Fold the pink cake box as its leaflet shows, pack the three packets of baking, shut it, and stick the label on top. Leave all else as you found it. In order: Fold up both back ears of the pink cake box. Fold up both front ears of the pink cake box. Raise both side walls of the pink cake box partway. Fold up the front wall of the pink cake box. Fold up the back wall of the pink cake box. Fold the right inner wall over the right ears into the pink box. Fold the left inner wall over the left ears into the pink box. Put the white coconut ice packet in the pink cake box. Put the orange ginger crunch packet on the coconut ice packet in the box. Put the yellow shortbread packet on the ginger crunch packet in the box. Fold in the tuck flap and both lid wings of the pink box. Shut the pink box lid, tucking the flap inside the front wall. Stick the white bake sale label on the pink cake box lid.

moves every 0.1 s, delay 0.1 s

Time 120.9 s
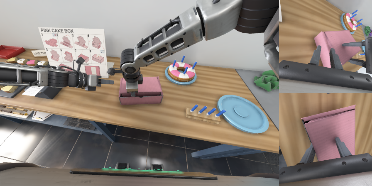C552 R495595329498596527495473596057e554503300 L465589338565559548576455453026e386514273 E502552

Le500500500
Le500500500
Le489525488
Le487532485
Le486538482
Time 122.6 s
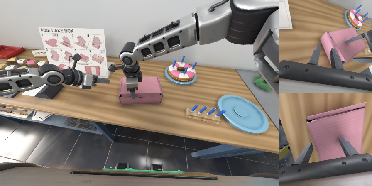C552 R495596327499600505495495600080e556510302 L457587339557564551579475443029e378530260 E502552

R500509495 L477493504510506514503
R500509496 L477494504510506514500
R500503497 L476493505510505515500
R500486498 L477493505510505515500
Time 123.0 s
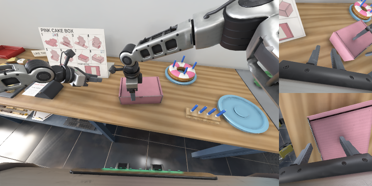C552 R495599327500600502496498600080e556512303 L448585340549567556576498435032e377529256 E502552

R504469498498500500497e508481496 L477493505510506514503
R515462501e519476494 L477493504509506514500
R529469502500500500495e529479493 L476493504510505514500
R542480503e539485492 L477493504510505514500
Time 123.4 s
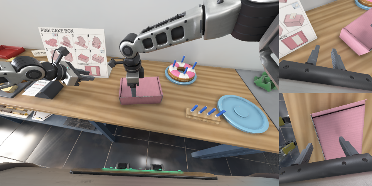C552 R498588326500600501496499600077e560506301 L438582342540568562568523431035e376528251 E502552

R549487503499500500497e543489490 L476493504510506515500
R552490504e544492488 L475493503510506515500
R552490504499500500497e543493485 L474493502510505514503
R552490504 L472494500510505514500
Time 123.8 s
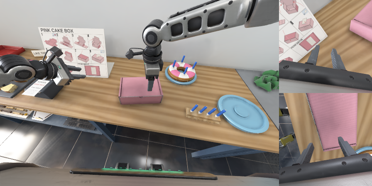C552 R517581328500600500495500600072e577500297 L428578344531566569554547431035e374527246 E502552

R552490504500500499497 L471495499510506514500
R552489504 L468495497510506514500
R552489504500500500497e535499478 L465496494510505514503
R552490504499500500500e532499477 L461498489510505514500
